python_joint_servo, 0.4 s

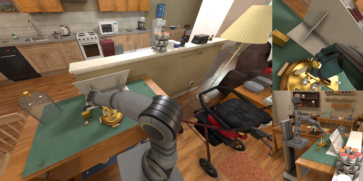R joints -30 4 5 112 -35 40 63, 447 206 164, -2 2 -100, 100 -9 -2, 15, tips 14 26 104, 20 55 105, 5 54 105. Torso joints 532. Base. Camera 17 129 660, 68 -27 -68, -37 -93 0
arm.servo_j([-0.517, 0.073, 0.094, 1.958, -0.617, 0.694, 1.099])
arm.gripper.move(0.015)
arm.move_thumb(0.014, 0.026, 0.104)
arm.move_index(0.020, 0.055, 0.105)
arm.move_middle(0.005, 0.054, 0.105)
torso.move(0.532)
base.move(0.000, 0.000, 0.000)

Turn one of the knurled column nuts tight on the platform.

arm.servo_j([-0.670, 0.419, 0.066, 1.504, -0.645, 1.446, 2.000])
arm.gripper.move(0.000)
arm.move_thumb(0.012, 0.034, 0.102)
arm.move_index(0.019, 0.050, 0.104)
arm.move_middle(0.005, 0.047, 0.103)
